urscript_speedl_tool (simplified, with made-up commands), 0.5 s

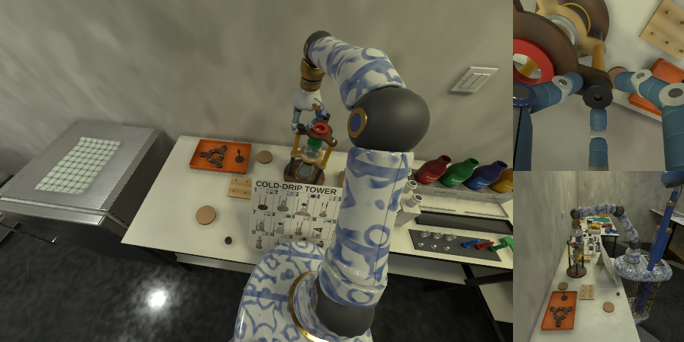R 158 456 543, 0 100 0, -98 0 19, 35, tips 0 -26 147, 23 13 146, -22 13 147. Base. Head 8 53. Camera 774, 0 80 60, 100 0 0

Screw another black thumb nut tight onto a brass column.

speedl(in_tool([-0.001, 0.000, 0.000, 0.00, 0.01, -2.06]), a=5)
rq_move(209)
set_thumb([0.000, 0.012, 0.000])
set_index([-0.008, -0.004, 0.000])
set_middle([0.011, -0.006, 0.000])
set_base([0.000, 0.000, 0.000])
set_head([0.00, 0.00])
